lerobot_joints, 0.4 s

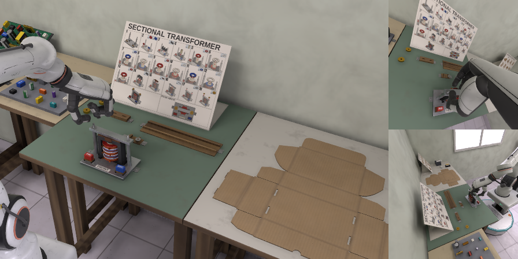R joints -13 -20 130 -54 58 54, 493 5 136, 2 -2 -100, 81 -59 3, 3, tips 24 49 155, 25 85 157, 8 61 105, -14 57 94, -30 55 84. Torso joints 357. Base. Camera -438 -604 899, 77 24 -58, 33 -94 5
{"j1.pos": -13.2, "j2.pos": -20.1, "j3.pos": 129.6, "j4.pos": -54.2, "j5.pos": 58.4, "j6.pos": 53.8, "grip.pos": 2, "thumb_x.pos": 23.9, "thumb_y.pos": 48.7, "thumb_z.pos": 154.6, "index_x.pos": 25.4, "index_y.pos": 85.3, "index_z.pos": 156.6, "middle_x.pos": 8.5, "middle_y.pos": 61.4, "middle_z.pos": 104.9, "ring_x.pos": -14.1, "ring_y.pos": 57.1, "ring_z.pos": 94.0, "little_x.pos": -30.2, "little_y.pos": 55.4, "little_z.pos": 84.2, "t1.pos": 357.2, "forward.pos": 0.0, "left.pos": 0.0, "turn_left.pos": 0.0}

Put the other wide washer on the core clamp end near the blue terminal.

{"j1.pos": -10.4, "j2.pos": -13.9, "j3.pos": 123.9, "j4.pos": -56.6, "j5.pos": 61.2, "j6.pos": 57.8, "grip.pos": 4, "thumb_x.pos": 24.9, "thumb_y.pos": 47.7, "thumb_z.pos": 154.6, "index_x.pos": 25.4, "index_y.pos": 86.3, "index_z.pos": 156.6, "middle_x.pos": 8.3, "middle_y.pos": 61.8, "middle_z.pos": 105.4, "ring_x.pos": -14.1, "ring_y.pos": 57.1, "ring_z.pos": 93.6, "little_x.pos": -29.9, "little_y.pos": 55.8, "little_z.pos": 84.1, "t1.pos": 357.1, "forward.pos": 0.0, "left.pos": -0.1, "turn_left.pos": 0.0}
